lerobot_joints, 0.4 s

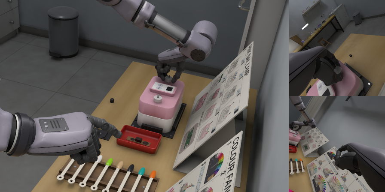R joints -34 23 127 66 -38 -53, 329 -200 292, 35 33 -88, 64 60 48, 0, tips 32 78 95, 26 110 122, 5 41 64, -11 37 59, -27 36 54. L joints 15 13 49 -3 -99 154, 327 462 116, 0 0 -100, 95 -33 0, 19, tips 15 -30 124, 22 -64 125, 5 -64 125, -11 -40 65, -27 -37 59. Torso joints 700. Base. Camera 539 -686 759, -21 82 -53, 95 30 10
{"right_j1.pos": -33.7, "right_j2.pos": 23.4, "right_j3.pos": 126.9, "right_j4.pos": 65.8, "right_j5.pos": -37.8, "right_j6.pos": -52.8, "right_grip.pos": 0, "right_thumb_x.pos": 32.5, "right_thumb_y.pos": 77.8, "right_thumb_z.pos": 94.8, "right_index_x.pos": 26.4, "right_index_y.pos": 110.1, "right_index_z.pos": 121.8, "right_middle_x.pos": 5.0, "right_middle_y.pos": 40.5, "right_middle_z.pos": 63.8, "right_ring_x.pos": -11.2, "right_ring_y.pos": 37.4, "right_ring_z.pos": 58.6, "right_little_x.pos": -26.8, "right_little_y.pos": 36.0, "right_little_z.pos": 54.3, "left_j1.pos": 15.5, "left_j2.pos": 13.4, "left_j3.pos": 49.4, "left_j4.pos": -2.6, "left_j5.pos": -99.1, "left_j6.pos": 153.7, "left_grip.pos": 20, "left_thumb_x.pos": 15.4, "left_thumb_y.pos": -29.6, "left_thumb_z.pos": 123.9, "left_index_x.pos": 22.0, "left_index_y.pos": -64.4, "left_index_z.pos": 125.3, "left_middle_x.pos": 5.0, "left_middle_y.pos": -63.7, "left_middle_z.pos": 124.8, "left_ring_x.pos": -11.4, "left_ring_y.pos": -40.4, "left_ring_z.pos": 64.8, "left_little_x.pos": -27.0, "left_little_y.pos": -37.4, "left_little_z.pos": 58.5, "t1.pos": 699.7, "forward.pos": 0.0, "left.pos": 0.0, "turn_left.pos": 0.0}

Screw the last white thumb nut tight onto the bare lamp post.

{"right_j1.pos": -33.7, "right_j2.pos": 23.3, "right_j3.pos": 126.9, "right_j4.pos": 65.8, "right_j5.pos": -37.8, "right_j6.pos": -52.8, "right_grip.pos": 0, "right_thumb_x.pos": 32.4, "right_thumb_y.pos": 78.6, "right_thumb_z.pos": 94.7, "right_index_x.pos": 26.7, "right_index_y.pos": 110.2, "right_index_z.pos": 121.7, "right_middle_x.pos": 5.0, "right_middle_y.pos": 40.5, "right_middle_z.pos": 63.7, "right_ring_x.pos": -11.1, "right_ring_y.pos": 37.2, "right_ring_z.pos": 58.4, "right_little_x.pos": -26.7, "right_little_y.pos": 36.0, "right_little_z.pos": 54.2, "left_j1.pos": 1.5, "left_j2.pos": 10.1, "left_j3.pos": 65.9, "left_j4.pos": -22.5, "left_j5.pos": -85.1, "left_j6.pos": 121.6, "left_grip.pos": 4, "left_thumb_x.pos": 17.7, "left_thumb_y.pos": -56.0, "left_thumb_z.pos": 113.4, "left_index_x.pos": 21.0, "left_index_y.pos": -49.5, "left_index_z.pos": 120.2, "left_middle_x.pos": 5.0, "left_middle_y.pos": -52.3, "left_middle_z.pos": 119.3, "left_ring_x.pos": -11.4, "left_ring_y.pos": -40.4, "left_ring_z.pos": 60.6, "left_little_x.pos": -27.0, "left_little_y.pos": -37.4, "left_little_z.pos": 55.5, "t1.pos": 699.8, "forward.pos": 0.0, "left.pos": 0.1, "turn_left.pos": 0.0}
